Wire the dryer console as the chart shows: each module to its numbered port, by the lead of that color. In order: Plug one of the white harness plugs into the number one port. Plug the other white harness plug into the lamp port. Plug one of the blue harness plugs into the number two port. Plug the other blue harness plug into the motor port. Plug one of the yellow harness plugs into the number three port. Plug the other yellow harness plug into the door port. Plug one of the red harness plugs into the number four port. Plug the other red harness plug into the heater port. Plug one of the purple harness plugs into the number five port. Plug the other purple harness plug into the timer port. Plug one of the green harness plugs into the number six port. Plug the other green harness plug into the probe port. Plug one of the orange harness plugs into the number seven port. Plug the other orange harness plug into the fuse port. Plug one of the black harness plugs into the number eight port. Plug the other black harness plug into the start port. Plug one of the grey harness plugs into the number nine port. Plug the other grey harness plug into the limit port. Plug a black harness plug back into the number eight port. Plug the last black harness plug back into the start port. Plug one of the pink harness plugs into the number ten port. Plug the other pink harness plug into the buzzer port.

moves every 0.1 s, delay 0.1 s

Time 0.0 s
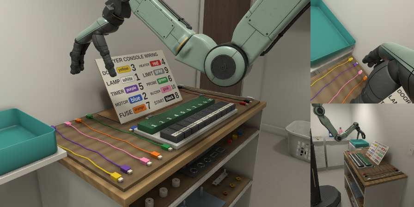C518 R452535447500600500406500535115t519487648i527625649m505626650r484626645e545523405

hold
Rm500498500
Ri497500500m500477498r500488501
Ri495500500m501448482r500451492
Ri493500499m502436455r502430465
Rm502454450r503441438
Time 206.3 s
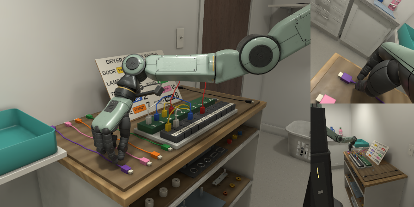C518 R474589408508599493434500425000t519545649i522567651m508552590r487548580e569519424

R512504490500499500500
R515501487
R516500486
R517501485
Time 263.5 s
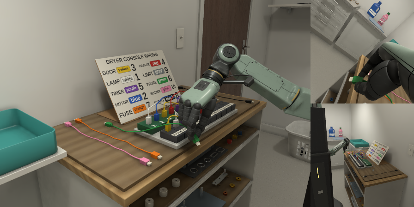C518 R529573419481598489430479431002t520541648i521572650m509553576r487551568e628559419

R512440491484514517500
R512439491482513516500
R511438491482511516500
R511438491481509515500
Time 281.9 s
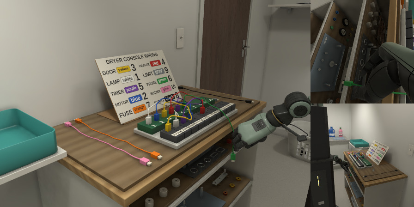C518 R586617474493579562404512475016t520531649i521581651m508552590r487548580e702557433

R492510501505517501500
R492510501506516504500
R492510501508516506500
R493510501510516508500
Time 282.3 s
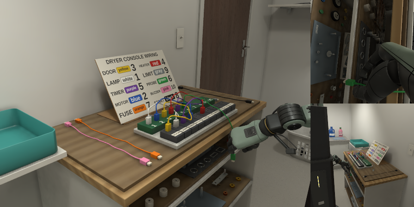C518 R583621475508573568400510501016t520531649i521581651m508552590r487548580e694560439

R493510502511514510500
R495511505508509509500
R498513510505505506500
R501512513503503503500
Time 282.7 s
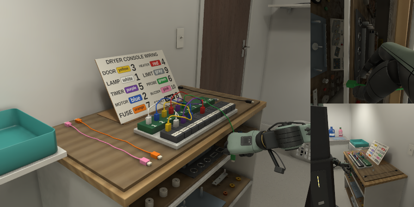C518 R580626477512565575402495519016t520531649i521581651m508552590r487548580e686561441

R502511513
R501509510
R501506507
R501503504
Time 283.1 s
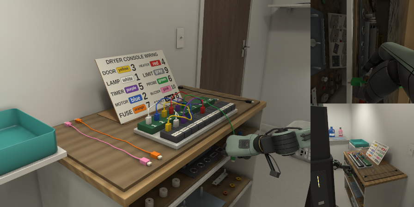C518 R581630482512564576402493521016t520531649i521581651m508552590r487548580e684561440

hold
hold
R500500500t500502500i500497500
Rt500505500i501494500
Rt500506500i501493500
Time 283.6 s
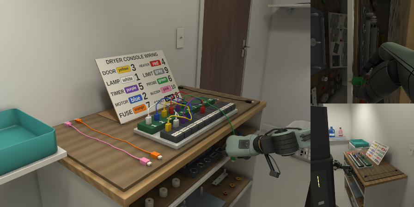C518 R581631483512564576402493521014t520532649i521579651m508552590r487548580e685561440

Rt500505500i501493500
Rt499505500i500493500
Rt499505500i500493500
Rt501509497i501490496m500500499r500500499
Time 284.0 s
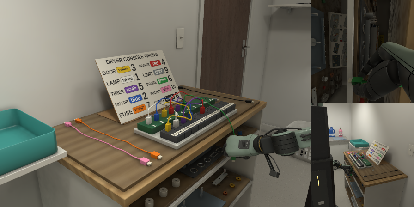C518 R581631483512564576402493521006t519537649i521572651m508552590r487548580e685561440

Rt503522492i504479491m500500496r500500497
Rt505534486i506469485r500500496
Rt505534486i506470486m500500496r500500496
Rt505534486i506469485m500500496r500500496
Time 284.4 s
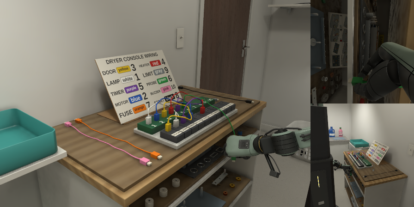C518 R581631483512564576402493521003t519539648i522569650m508552586r487548576e685561440

Rm500500496r500500497
Rm500500496r500500497
Rm500500496r500501497
R500498497
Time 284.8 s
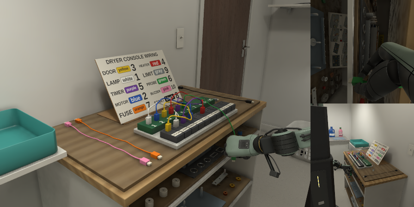C518 R581631483512564576402493521003t519539648i522569650m508553581r487548572e685561440

R500496493m500500496r500501497
R501493487501500499500
R503490481503500498500
R503485477t506534486m500501498r500501498
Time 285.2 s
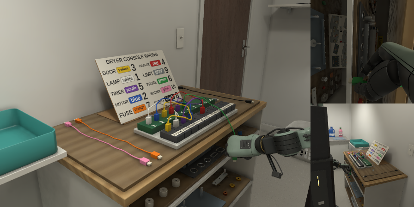C518 R581628478512563577402494521003t519539648i522569650m508553577r487550569e685561440

R503480475501502498500
R503474480498504496500
R503469489494505495500
R503463499490504494500
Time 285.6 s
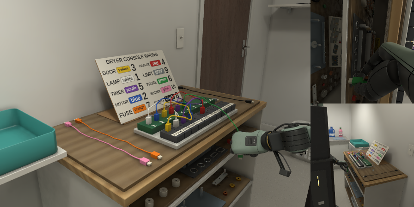C518 R583618469517563576403498523003t519539648i522569650m508554576r487551567e685561442

R504457506486503493500
R505453510484501494500
R506451513484497495500
R506450514485493496500
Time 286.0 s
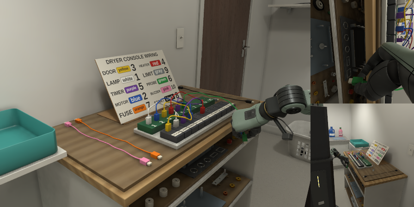C518 R585600471524576561404512524003t519539648i522569650m508554575r487551567e686561441

R506449514487489498500
R505449514489486500500
R501452516493482501500
R496456519496480502500
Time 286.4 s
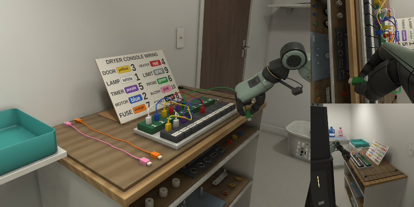C518 R587578477515586549401516502003t519539648i522569650m508554575r487551567e684561438

R491458523499477503500
R485459526503474504500
R482462528506472505500
R481466527508471505500
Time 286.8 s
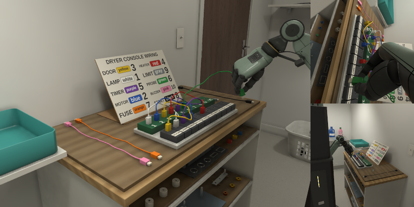C518 R581559487491585551407511465003t519539648i522569650m508554575r487551567e671562440

R482475525509473506500
R484487523508474508500
R485504520506477511500
R485521517504482516500
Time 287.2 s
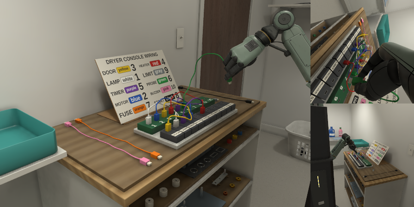C518 R572550497460576551428508431003t519539648i522569650m508554575r487551567e660560450

R486533513501488518500
R488539510498494516500t507534486i506469486r500501500
R490539508496499512500
R492534505495501506500
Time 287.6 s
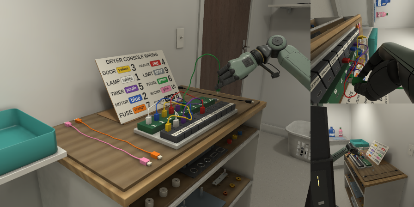C518 R565564503435564542440492420003t519539648i522569650m508554575r487551567e667561446

R494527503496501501500
R496520502497500499500
R499512500498500498500
R500507500
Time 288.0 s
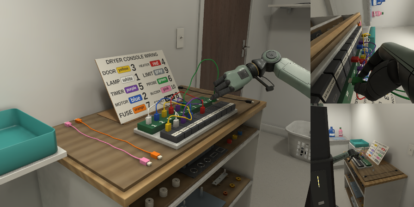C518 R563574504434564539440486421003t519539649i522569650m508554575r487552567e669562444

hold
hold
hold
hold
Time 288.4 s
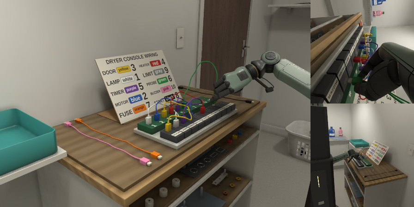C518 R563576504435565539439486422003t519539649i522569650m508554575r487552567e669562444

hold
hold
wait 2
R500502500501501501500
R500504499503502501500
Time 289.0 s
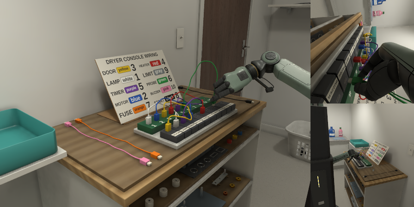C518 R563576504435565539439486422003t519539649i522569650m508554575r487552567e669562444

R501504499
R500503500
R500504501500501500500
R500505500
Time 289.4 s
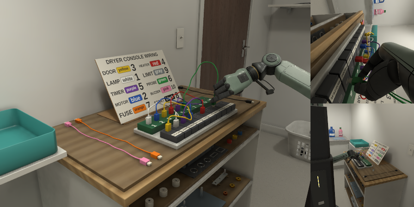C518 R563577504435564542438488422003t520539649i522569650m508554575r487552567e670562443

R500505500498502501500
R500505500497502503500
R501504500498501502500
hold
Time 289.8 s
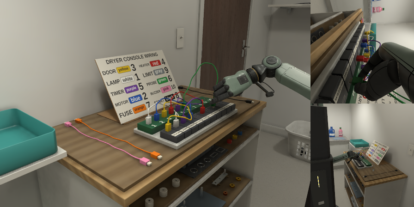C518 R563579504435563542437485424003t519539648i522569650m508554575r487552567e671562442

hold
R499503500499501499500
R499504499
R500506499498501500500
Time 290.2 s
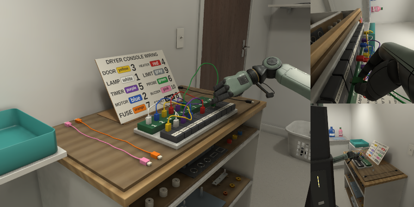C518 R563579504435563542436484425003t519539648i521569650m508554575r487552567e671562441

R500507500497502501500t509534486i506470486
R500508500497502501500
R500509500497502502500
R500508500497501501500
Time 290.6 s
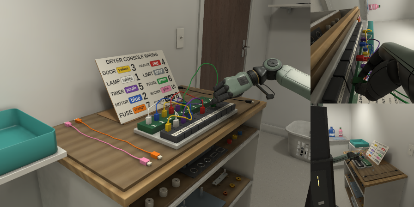C518 R563580504435563542434480427003t517540648i521570650m508554575r487552567e672562441

hold
hold
R499508499
R499510499
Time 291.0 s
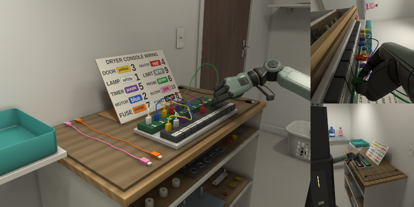C518 R563580504434563541434478428003t517540648i521570650m508554575r487552567e672562440

R499511499499499499500t512534486
R499512500498499499500
R499513500t507532487i506467484
R499512500498500500500
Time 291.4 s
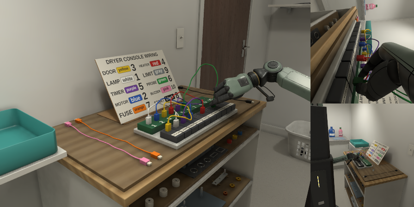C518 R563581504434563540435477428002t516540648i521570650m508554575r487552567e672562441

R499513500497500501500
R499513500497500501500
R499513500498499500500
hold
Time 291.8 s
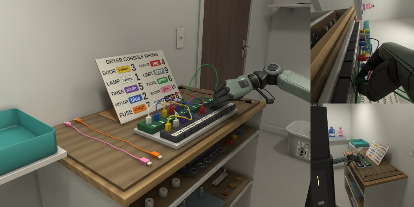C518 R563582504432562539435473429001t511542647i523570650m508554575r487552567e672562440

hold
hold
R498504499t506515496i502482494
R499498499t501500500i500499500
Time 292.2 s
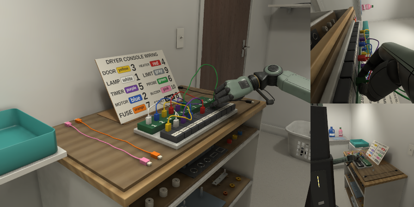C518 R563583504431562538436472429000t510543646i523570650m508554575r487552567e672562440

R499498499t500499500i500501500
hold
Rt500501499i500501499
R500499500t500501500i500501500
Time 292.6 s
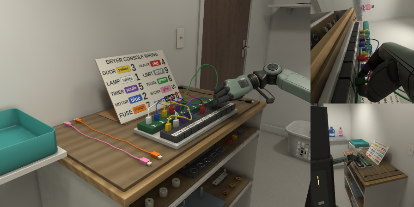C518 R563582504432563537435473429004t510539647i523572651m508554575r487552567e672562440

R501497499t501497500i500505500m500500501r500500501
R503494498501501501500t505496501i499505500m500499506r500498506
R507490496502501502500t508495501i498504500m500498509r500497508
R511484494502501502500t507498501m500498509r500497508
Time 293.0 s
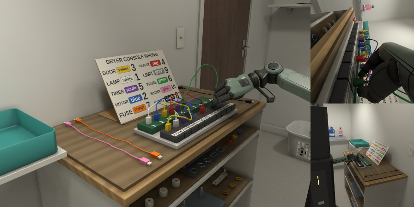C518 R564581504432563538435473429009t512537647i522576650m508553577r487551569e673562440

R514475492502502502500t504500501i499500500m500498505r500499506
R516467490503503503500m500500503r500500504
R515462487503502503500m500500502
R510460485502501503500m500501502
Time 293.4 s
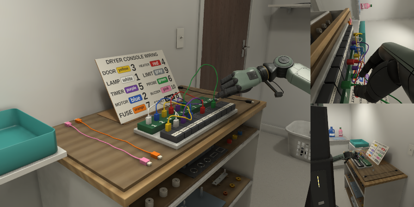C518 R569570501431559542434473430010t519535649i521578650m508551586r487548578e677562434

R496465482501498502500t501500500m500501502r500500501
R481472478500494501500
R466479474498491500500m499501502
R455484471496489499500
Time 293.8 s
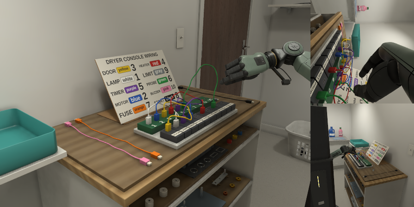C518 R568554492428556541437473427010t519535649i521577650m508552588r487548580e678562434

R449487468495488497500
R447488467495488496500
R447488466494488496500
R447489465494489495500
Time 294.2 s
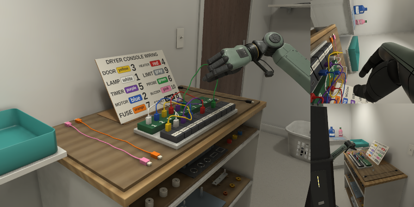C518 R547548478425561526448471420011t520535649i521577650m508552590r487548580e663561446

R449493463494491493500
R451496460493491491500
R453500457493491489500
R454503456493492487500
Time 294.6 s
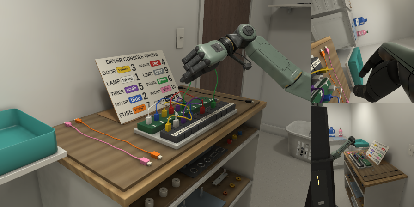C518 R525545461430571510456469416011t520535649i521577650m508552590r487548580e642556453

R456505456494494486500
R459504457495495485500
R463505461495495484500
R466506465496496483500
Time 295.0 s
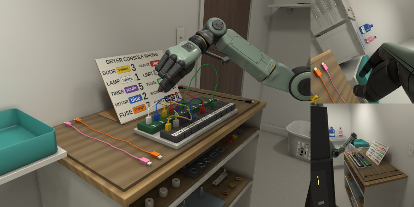C518 R506548441447585497458471414011t520535649i521577650m508552590r487548580e619546453

R473510474497497481500
R480514482497499481500
R487517491498500482500
R493518496498501482500
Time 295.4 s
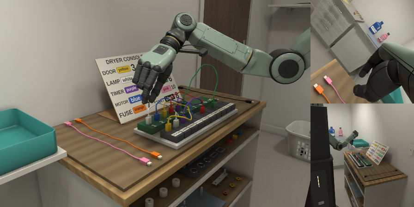C518 R495553429473596490454479414011t520535649i521577650m508552590r487548580e600531451

R496520499498502482500
R497523500500503484500
R497526500501505486500
R498530500501507489500
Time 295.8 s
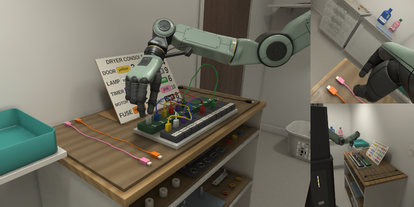C518 R494562427500599489448491415011t520535649i521577650m508552590r487548580e590518451

R500536500503508493500
R501537499504508498500
R501532499503507501500
R500525500502505503500
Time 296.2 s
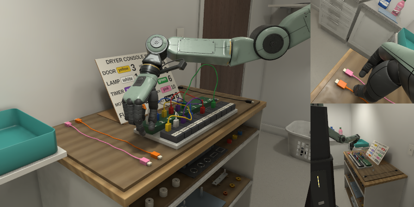C518 R494577427511599491438500421011t520535649i521577650m508552590r487548580e587515449

R500517501502503503500
R500509500
R500503499
hold
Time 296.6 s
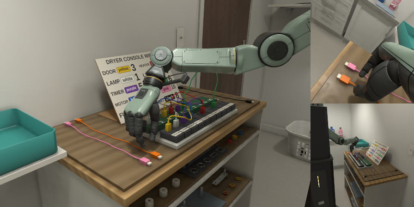C518 R494585427508599493434500425011t520535649i521577650m508552590r487548580e590519448

R500500500
hold
R500501500t500503500i500496500
R500503500t500505500i501494500
R501506500t500505500i501494500
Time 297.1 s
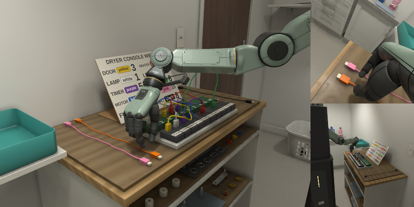C518 R494586427508599493434500425008t520536649i521575651m508552590r487548580e590519448

R501509500t500505500i501494500
R501511499t500504500i500495500
R501511498t500504500
R504509496t500504499i501495498m500500499
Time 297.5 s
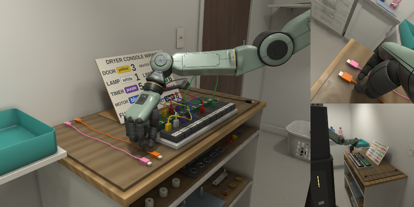C518 R494590427508599493434500425000t520542649i522568651m507552590r487548580e590518448

R509505492t500502500i500500499m501500500
R514502488i500501500
R517501485500499500500
R518500485t500502499i500499500
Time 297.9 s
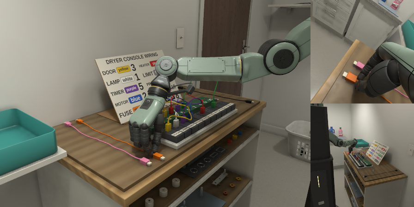C518 R498592423508599493434500425000t520545649i522567650m508552590r487548580e594524446

R519500484500500500500t500507498i501493498m500500497r500500498
R518501484t500509497i501491497m500499496r500500496
R517502485t501506498i501495498
R516503486t500502500i500499500m500500496r500500496
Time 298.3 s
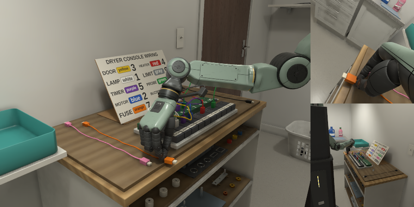C518 R506592416507600494434500425000t519550647i523562649m508552586r487548577e603534443

R513504488m500500496r500500497
R510504491t500495502i499504502m499501505r500500504
R507504494
R504502497r500500505
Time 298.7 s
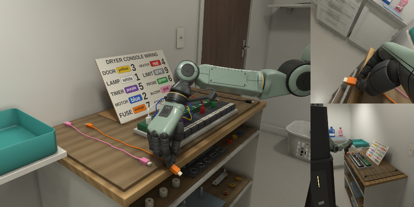C518 R512594412508600494435500424000t519547648i522566650m508552587r487548577e609539440

Ri500501500m500500501
hold
hold
hold
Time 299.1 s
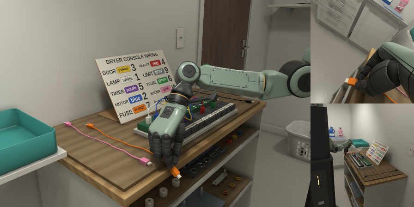C518 R512594411508599494435500424000t519545649i522567651m508552590r487548580e610540440

hold
R500499500t500499500i500501500
R500498500t500495500i499505500
R500498500t500492500i499508500
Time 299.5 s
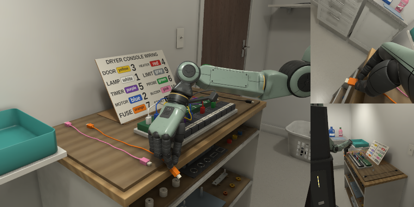C518 R512594411508599494435500424000t519544649i522568650m508552589r487548580e610540440

R500498500t500489500i498510500
R500498500t500491500i499509500
R501499500
R504501499497499501500
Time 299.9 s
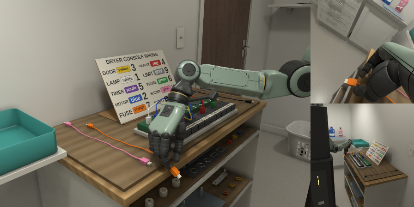C518 R512593411508599494435500424013t519533649i520579650m508552589r487548580e610540440

R507503497494499503500
R506506497494499503500
R504508499496499502500
R501510500497500501500
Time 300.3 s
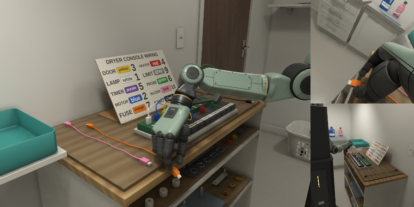C518 R514595410504599487436493424015t519532649i520580650m508552589r487548580e613542441

R498510501
R497506502500500500500
R498502502
R499500501
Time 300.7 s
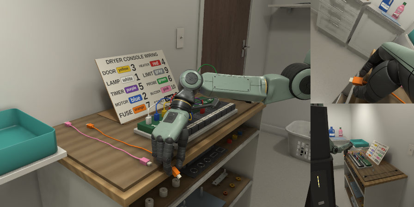C518 R514598410504599485436491424015t519532649i520580650m508552589r487548580e613542442

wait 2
Rt500505500i500495500
Rt500507500i501494500
R500500500i501493500
Rt500506500i501493500
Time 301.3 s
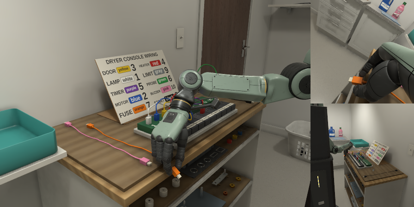C518 R513598411504599485436491424010t520536649i521577651m508552589r487548580e613542442

Rt500505500i501494500
Rt500506498i501493498
Rt502519493i503481493m500500497r500500497
Rt503530487i505471486m500500496r500500496
